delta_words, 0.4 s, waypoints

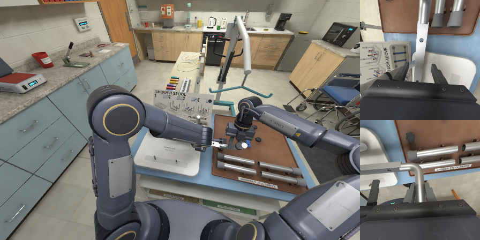R 263 525 332, -6 97 -23, 96 0 -28, 24. L 118 562 391, 15 85 50, -22 52 -82, 60. Base. Camera 727, 0 71 70, 100 0 0

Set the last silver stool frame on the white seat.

R up 1 tipleft 1 close 24 L right 4 down 23 away 14 tipaway 0 B500500500
